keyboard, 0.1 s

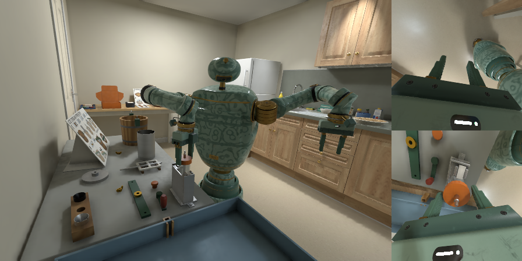R -30 302 674, -1 100 0, 55 0 84, 67. L 576 249 713, 1 100 0, -91 1 42, 50. Base. Camera 1232, 1 26 97, 100 -5 0

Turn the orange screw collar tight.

R> r1 x16
